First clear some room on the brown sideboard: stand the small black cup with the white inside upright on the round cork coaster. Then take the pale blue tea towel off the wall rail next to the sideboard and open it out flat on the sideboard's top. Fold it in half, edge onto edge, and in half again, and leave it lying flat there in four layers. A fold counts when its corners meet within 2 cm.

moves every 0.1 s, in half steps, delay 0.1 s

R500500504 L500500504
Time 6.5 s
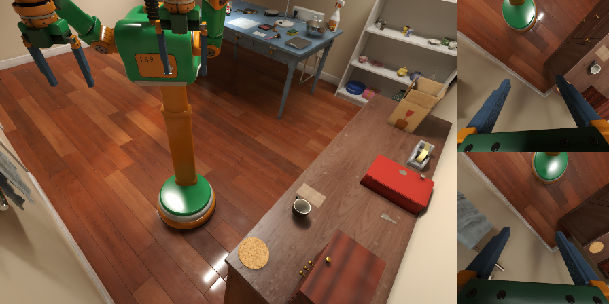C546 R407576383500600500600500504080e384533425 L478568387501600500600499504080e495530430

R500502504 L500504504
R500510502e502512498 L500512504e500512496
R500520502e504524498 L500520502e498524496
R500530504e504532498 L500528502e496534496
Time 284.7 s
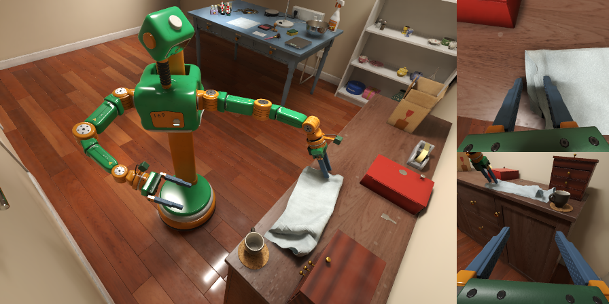C546 R474669361595524482481500402080e379641405 L614680398548582469450496413036e542634445

hold
L495502503
L495506503
L497508502
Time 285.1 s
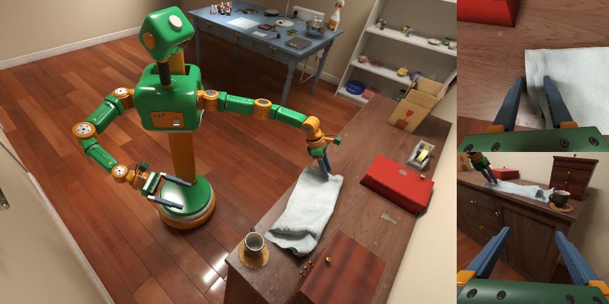C546 R474669361595524482481500402080e379641405 L614680399548582469450496413036e542634445

L497508502
L495510503
L495510503
L497498502
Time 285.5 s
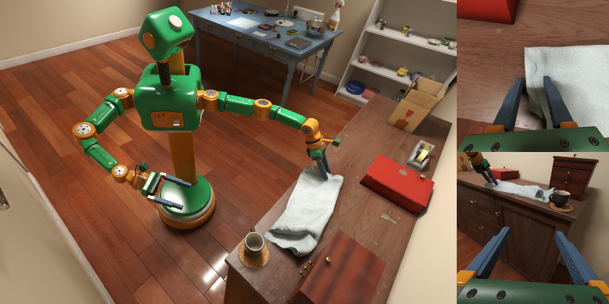C546 R474669361595524482481500402080e379641405 L614682399548582469450496413036e543635446

hold
hold
hold
hold
hold
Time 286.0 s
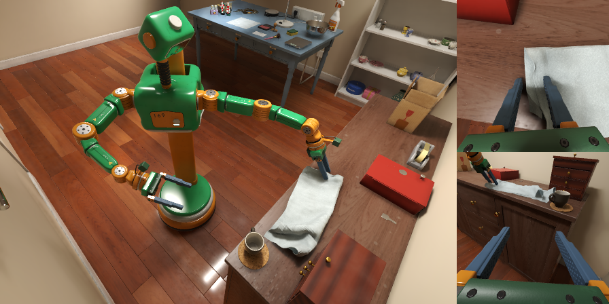C546 R474669361595524482481500402080e379641405 L614682398548582469450496413036e542635445

hold
L495500503
L495500503499500498464
hold
hold
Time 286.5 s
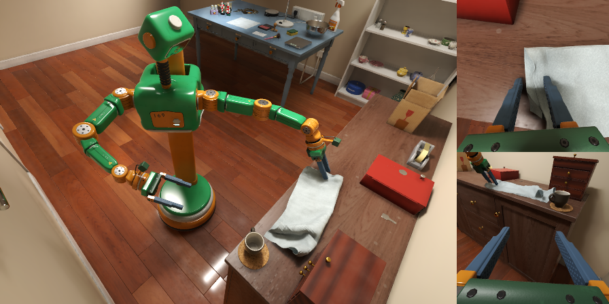C546 R474669361595524482481500402080e379641405 L614682398548582469450496413029e543635446

L499502503
hold
hold
hold
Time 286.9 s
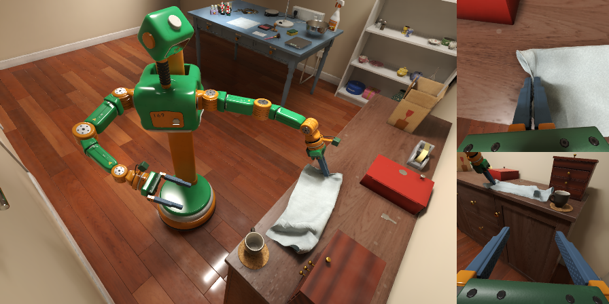C546 R474669361595524482481500402080e380641404 L614682399549581468450496413003e543635446

hold
R499496503499500498500 L497496502497498502500
R501494504499498496500 L493488504493496504500
R500490507498498494500 L491474504486496507500
R498484508499498491500 L485460503479494512500
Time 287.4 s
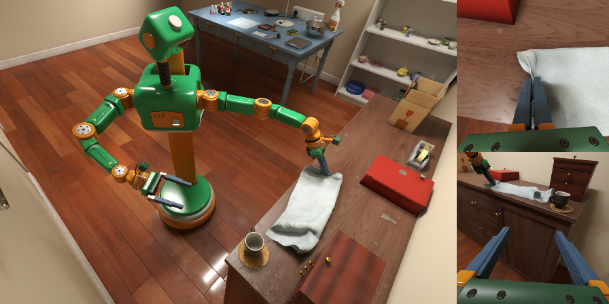C546 R474669362596523483482500402080e379641405 L614681399548582467452493413003e543635448

R498480511501496490500 L483448499474488512500
R499480510499494488500 L484442498472486512500
R502482511498496489500 L486442497469484511500
R502480511498496489500 L487442494469484511500
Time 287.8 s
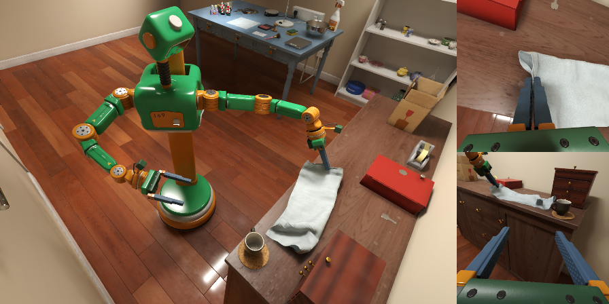C546 R474665363598516485485501401080e378643405 L611671399543579456460473412003e544634454

R501480509498496487500 L487440494469482511500
R499480510498496487500 L486440493469482508500
R499480510499496488500 L486444493468482507500
R499480510498496489500 L486446493468482507500
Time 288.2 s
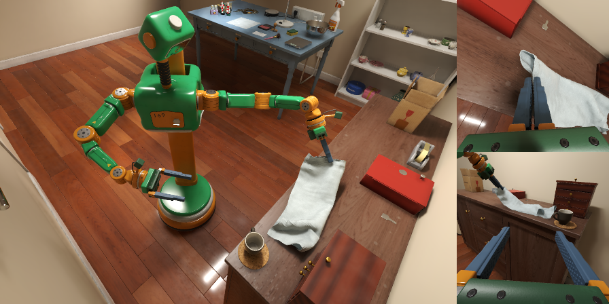C546 R475661365599507488488501401080e378646406 L609658397544570445475451417003e544633460

R501480509498496489500 L484446491469482504500
R501480509499496488500 L486446490469480504500
R501480512498496487500 L487448492469480504500
R501480512498494487500 L487448492468480502500
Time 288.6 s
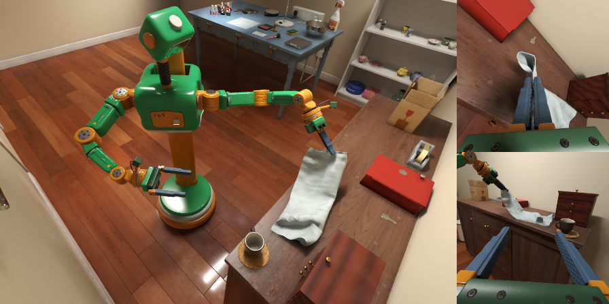C546 R476656367600499491491501400080e378648406 L606646395551558437489431428003e544634466

R499480510499494488500 L486448493468480502500
R501480512498496489500 L484448494471480503500
R501480512498496489500e504506502 L483444497469480501500e499508503
R499480510499496488500e507508500 L482442502470480498500
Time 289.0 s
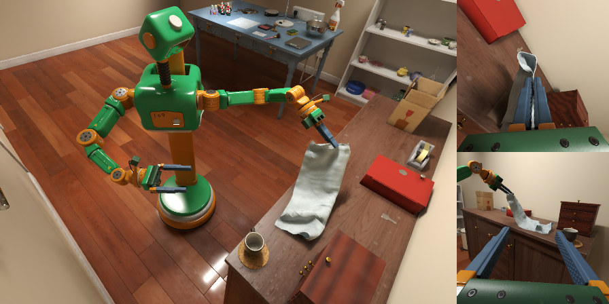C546 R476652369599489495495501400080e379651407 L604634393561544434501416445003e543635470

R498482508499496488500e509508499 L478440507471480495500
R499484510498496489500 L474438512472480494500
R500488507 L474436515472478494500
R499492506499498496500 L474436515471478493500
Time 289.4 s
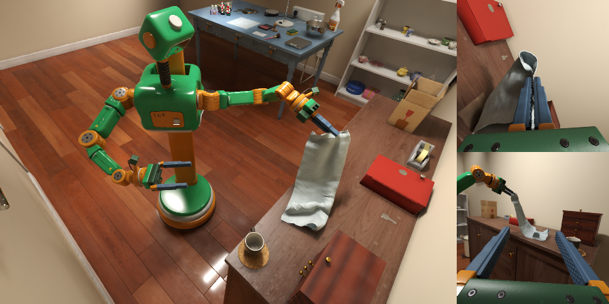C546 R476648371598481498498500400080e380652407 L599621394572527437505406466003e543636471

L472438516474478493500
L470444520477480494500
L467452529482484495500
L464460536488488496500
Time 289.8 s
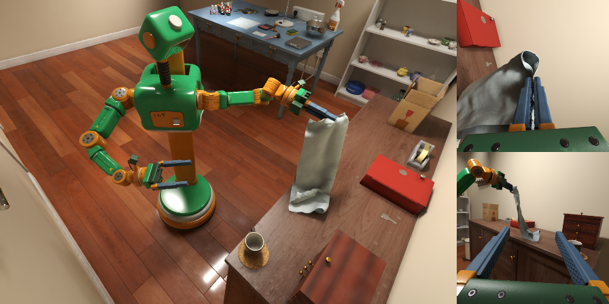C546 R476647371598479499499500400080e381653407 L593608398583512446505401486003e543635468

L463470542493490497500
L462476544496492498500
L462478544497494499500
L461480543497494499500
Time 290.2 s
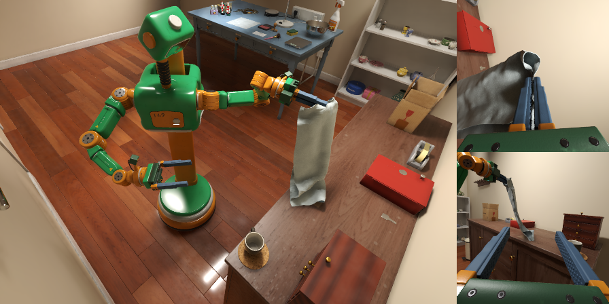C546 R476647371598479499499500400080e381653407 L585600407587506452503400493003e543635468

L462480540499492498500
L467482537499494498500
L474486527500496500500
L483492518
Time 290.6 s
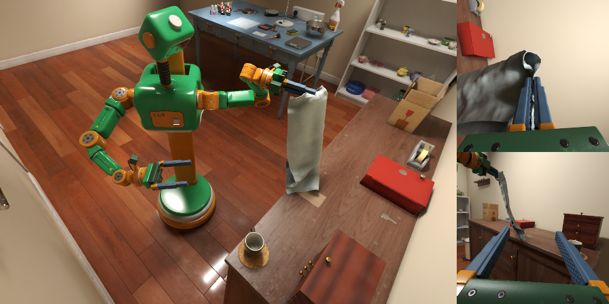C546 R476647371598479499499500400080e381653407 L577596416590504456502400496003e544634466

L492496510500498500500
hold
L498500501
hold
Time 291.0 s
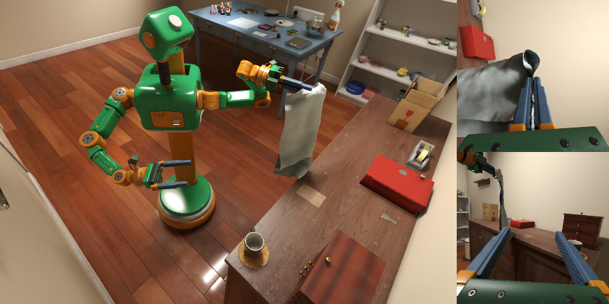C546 R476647371598479499499500400080e381653407 L575595418590504457502400496003e544633465

hold
hold
hold
L498498501
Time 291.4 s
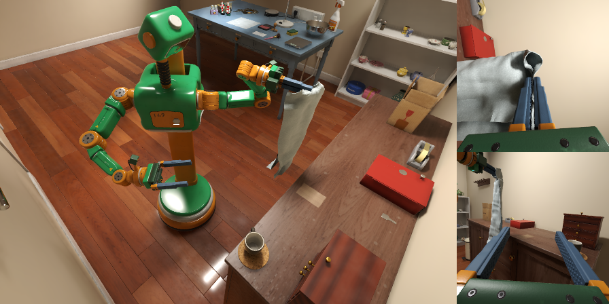C546 R476647371598479499499500400080e381653407 L575595418590504457502400496003e544633464

hold
hold
hold
hold
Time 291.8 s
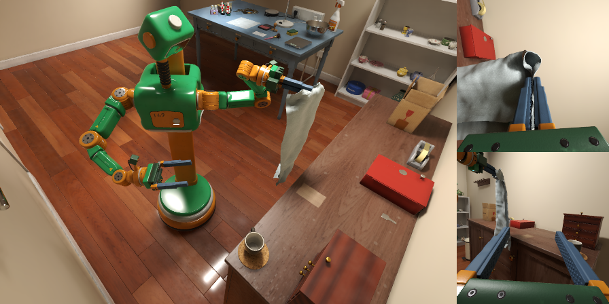C546 R476647371598479499499500400080e381653407 L575595418590504457503400496003e544633464

hold
hold
hold
hold
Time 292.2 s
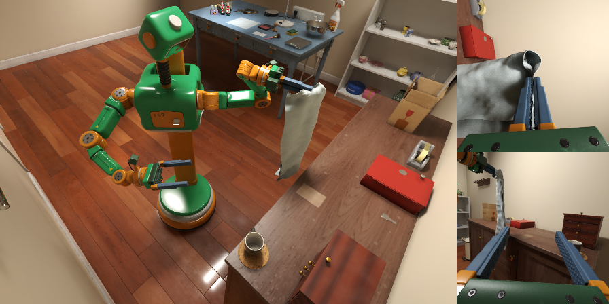C546 R476647371598479499499500400080e381653407 L575595418590504457502400496003e544633464

hold
hold
hold
hold
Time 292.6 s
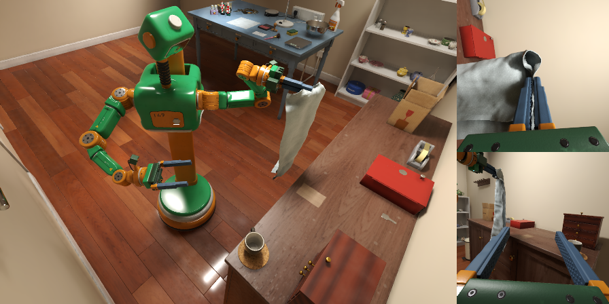C546 R476647371598479499499500400080e381653407 L575595418590504457502400496003e544633464

hold
hold
hold
hold
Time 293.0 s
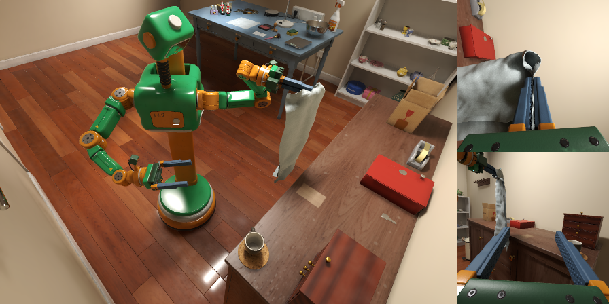C546 R476647371598479499499500400080e381653407 L575595418590504457502400496003e544633464

hold
hold
hold
hold
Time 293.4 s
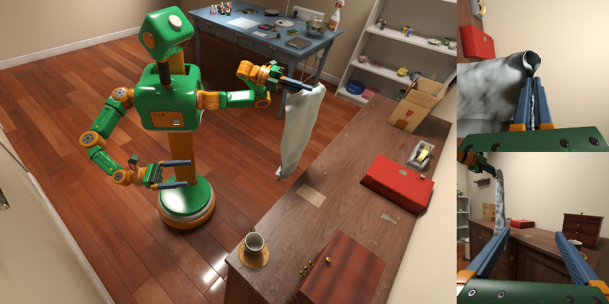C546 R476647371598479499499500400080e381653407 L575595418590504457502400496003e544633464

hold
hold
hold
hold
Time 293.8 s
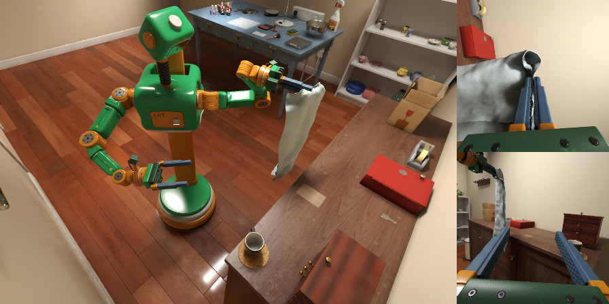C546 R476647371598479499499500400080e381653407 L575595418590504457503400496003e544633464

hold
hold
hold
hold
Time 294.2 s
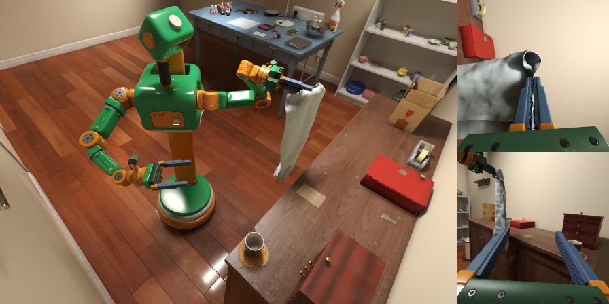C546 R476647371598479499499500400080e381653407 L575595418590504457502400496003e544633464

hold
hold
hold
hold
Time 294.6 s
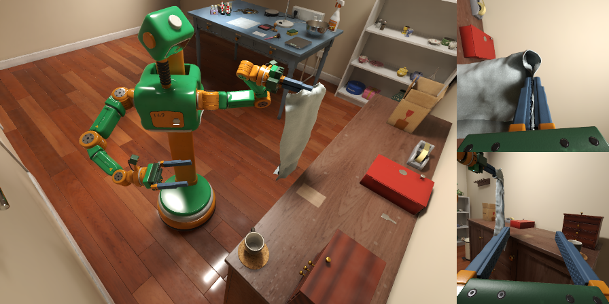C546 R476647371598479499499500400080e381653407 L575595418590504457502400496003e544633464

hold
hold
hold
hold
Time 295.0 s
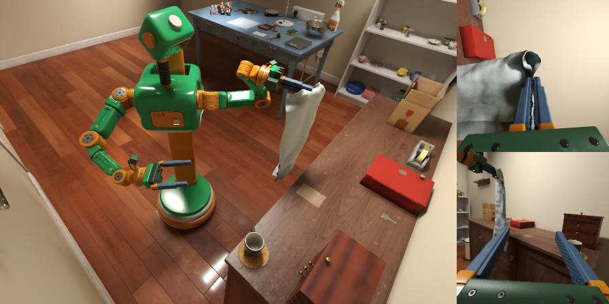C546 R476647371598479499499500400080e381653407 L575595418590504457502400496003e544633464

L502500496
L508500487
L516502477
L521502467
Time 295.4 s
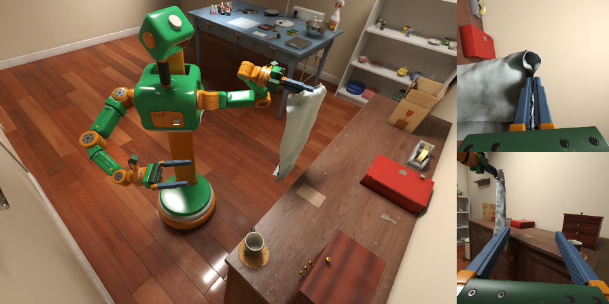C546 R476647371598479499499500400080e381653407 L577595416590504457503400496003e544633464

L526502459501500497500
L528502455
L530502454499500498500
L530504454
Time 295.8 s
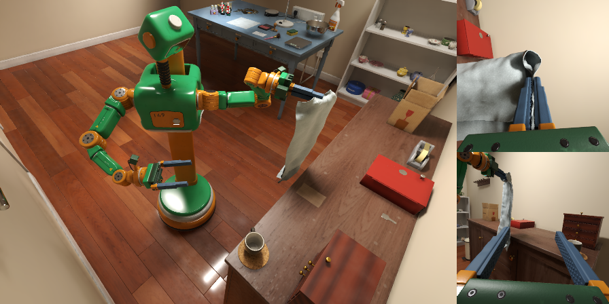C546 R476647371598479499499500400080e381653407 L583596407591504458502400495003e544632462

L528504455499498498500
L526506456
L525510457498500497500
L524514460
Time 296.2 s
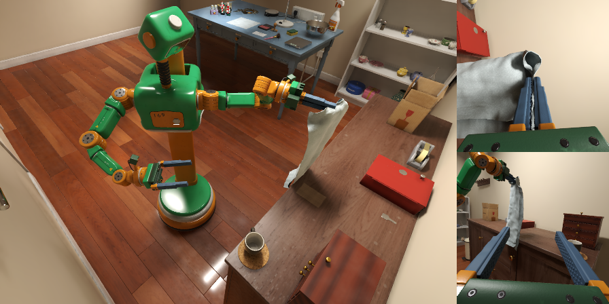C546 R476647371598479499499500400080e381653407 L590597396591504459502400495003e544631456

L522516461496500498500
L522518464
L522518464496500498500
L522518464496500498500
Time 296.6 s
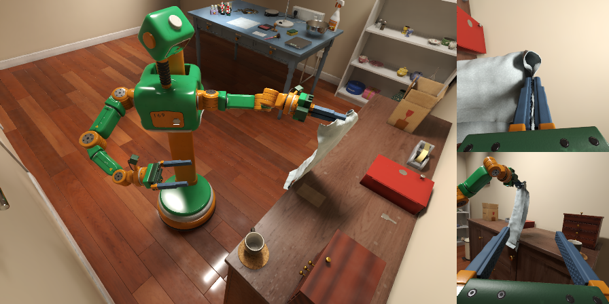C546 R476647371598479499499500400080e381653407 L596601387592502460501400497003e544631452

L522518464496500498500
L520520465496500498500
L518520469
L517520472
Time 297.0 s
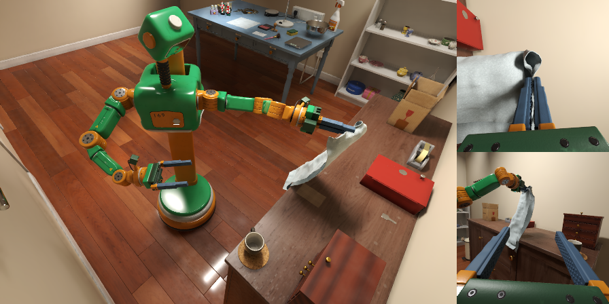C546 R476647371598479499499500400080e381653407 L602606379592499460499400500003e543632447

L517522472497500499500
L516522473496500498500
L516522473e490500478
L517522475499502498500e492498477
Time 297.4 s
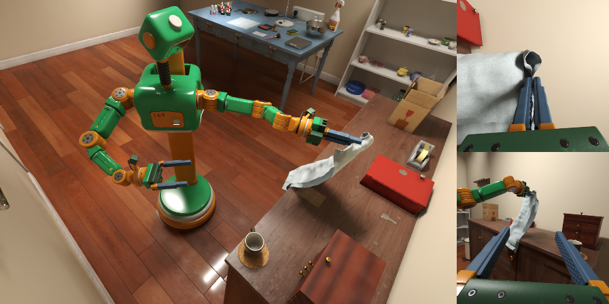C546 R476647371598479499499500400080e381653407 L606611372592498461498400501003e541633442

L513520477497502499500
L512518478
L509512484499500498500
L503508493
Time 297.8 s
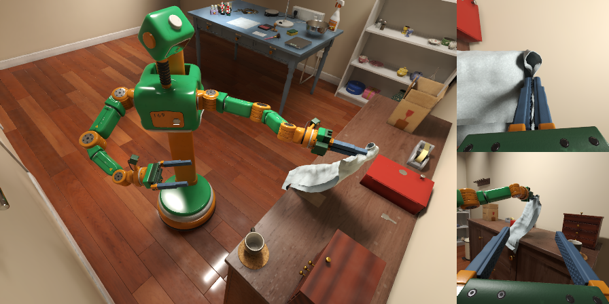C546 R476647371598479499499500400080e381653407 L610616366592497460498400502003e539633436

L499502498
hold
hold
hold
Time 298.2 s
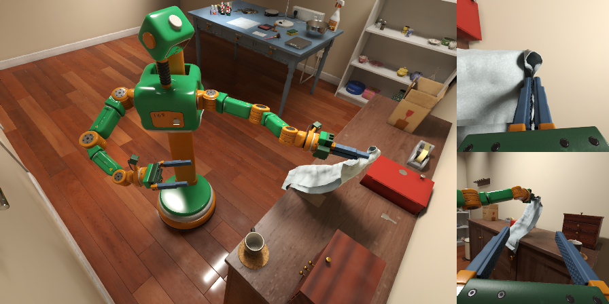C546 R476647371598479499499500400080e381653407 L611617364592496460497400502003e538633435

hold
L498492501497500499500
L497486499497502499500
L498478497496504498500
L498468494492506496500
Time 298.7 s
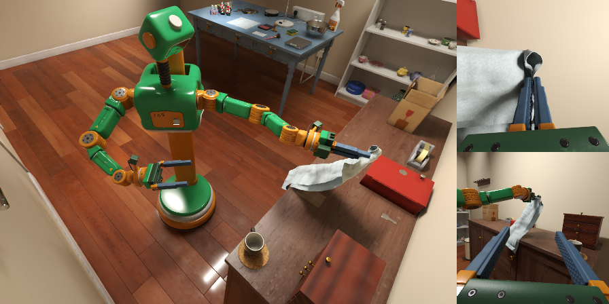C546 R476647371598479499499500400080e381653407 L611615364591496459497400504003e538633434

L498462489491506497500
L497460488491508497500
L494460487491510494500
L491464487491510494500
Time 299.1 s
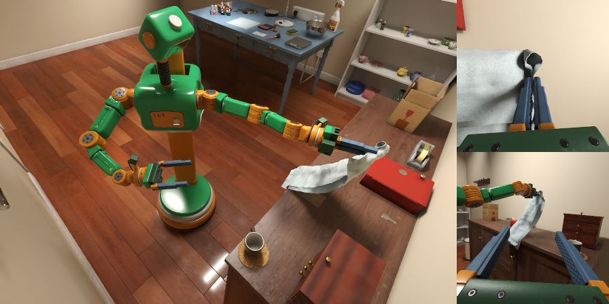C546 R476647371598479499499500400080e381653407 L612607361589491455495401510003e536630431

L487470487492512496500
L484474487493512497500
L487482492494510499500
L491488497496506498500
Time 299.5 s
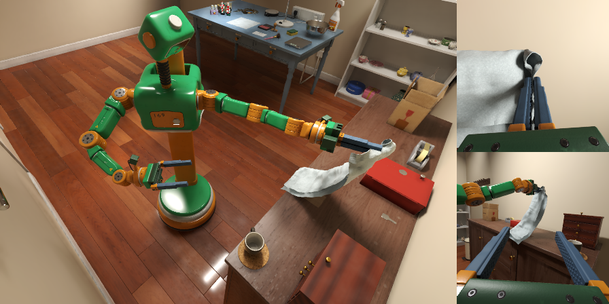C546 R476647371598479499499500400080e381653407 L609601357584486448494401515003e535628430

hold
L497496502
hold
hold
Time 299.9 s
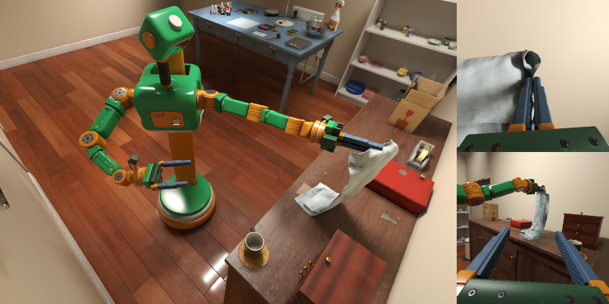C546 R477647371598479499499500400080e381653407 L609600356583485447493402517003e535628430

hold
hold
L496500505
hold
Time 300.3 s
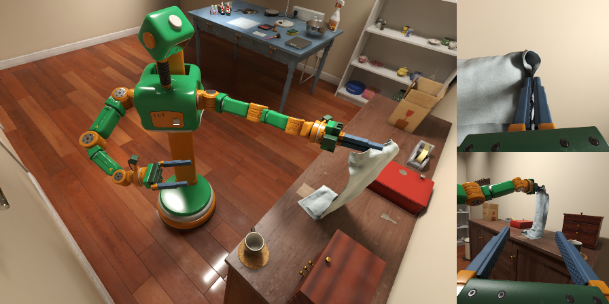C546 R476647371598479499499500400080e381653407 L609600356583485447493402517003e535628430

L496498505
hold
hold
hold
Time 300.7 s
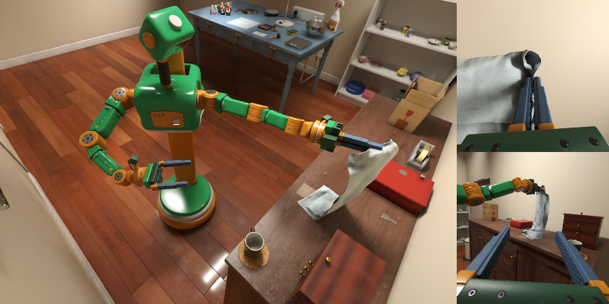C546 R476647371598479499499500400080e381653407 L609600357583485447493402517003e536628430

hold
hold
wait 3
L491498508500506500500
L484498513502512499500
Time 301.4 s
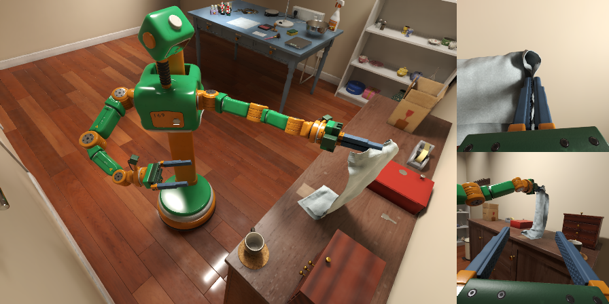C546 R476647371598479499499500400080e381653407 L609600357583485446493402517003e536628430

L474498519503518501500
L465498523506526501500
L458498528506532501500
L453498531504536499500
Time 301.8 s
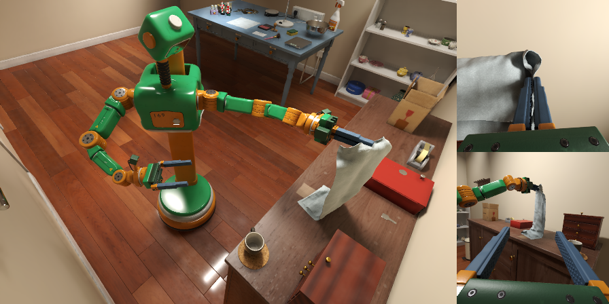C546 R476647371598479499499500400080e381653407 L603600361573488433496401514003e541631441

L452498532506536498500
L453498531507536500500
L456500524506532501500
L461504517504528499500
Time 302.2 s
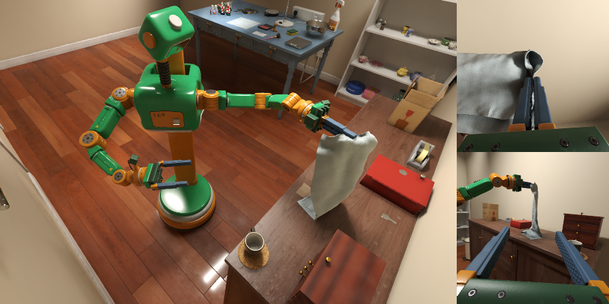C546 R476647371598479499499500400080e381653407 L593601367553492416500400510003e544632457

L472512502504522499500
L482520491503516501500
L490528481503510501500
L492530474504508499500
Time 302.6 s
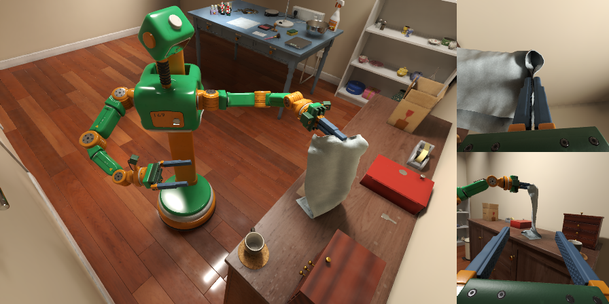C546 R476647371598479499499500400080e381653407 L588605366540494408501400507003e544633461

L493526476
L493524478502504499500
L494518484
L497512492502502499500
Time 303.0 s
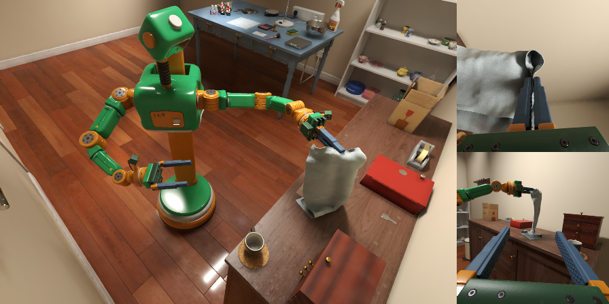C546 R476647371598479499499500400080e381653407 L587611360536496407500400505003e544633459

L496504498
hold
hold
hold
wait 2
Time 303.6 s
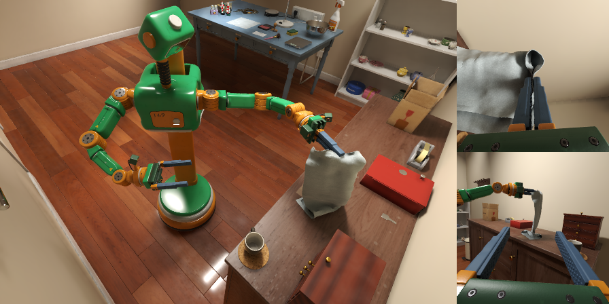C546 R476647371598479499499500400080e381653407 L587612359535496406500400504003e544633458

hold
L497498499
hold
L497498502
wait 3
